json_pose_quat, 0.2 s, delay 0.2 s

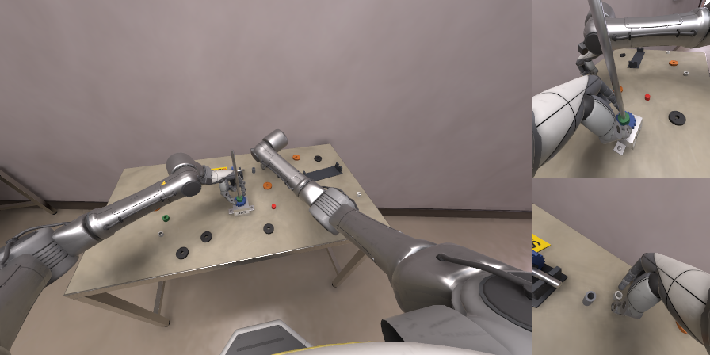R 829 -126 776, 0 9 -100, 100 2 0, 15, tips 15 29 135, 16 73 135, 7 47 80, -11 44 72. L 586 4 845, -30 -30 -91, -72 70 0, 18, tips 15 -26 134, 17 -75 135, 6 -47 78, -11 -43 71. Base. Camera 136 -14 1402, 68 -13 -72, -19 -98 0
{"right": {"position": [0.829, -0.126, 0.776], "rotation": [0.034, -0.700, -0.713, -0.031], "gripper": 0.015, "thumb": [0.015, 0.029, 0.135], "index": [0.016, 0.073, 0.135], "middle": [0.007, 0.047, 0.080], "ring": [-0.011, 0.044, 0.072]}, "left": {"position": [0.586, 0.004, 0.845], "rotation": [0.200, 0.380, -0.899, 0.085], "gripper": 0.018, "thumb": [0.015, -0.026, 0.134], "index": [0.017, -0.075, 0.135], "middle": [0.006, -0.047, 0.078], "ring": [-0.011, -0.043, 0.071]}, "base": [0.000, 0.000, 0.000]}

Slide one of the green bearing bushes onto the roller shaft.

{"right": {"position": [0.829, -0.127, 0.776], "rotation": [0.033, -0.700, -0.713, -0.035], "thumb": [0.016, 0.031, 0.135], "index": [0.016, 0.072, 0.135], "ring": [-0.010, 0.043, 0.071]}, "left": {"position": [0.587, 0.006, 0.846], "gripper": 0.019, "index": [0.016, -0.074, 0.135], "middle": [0.006, -0.047, 0.080]}}
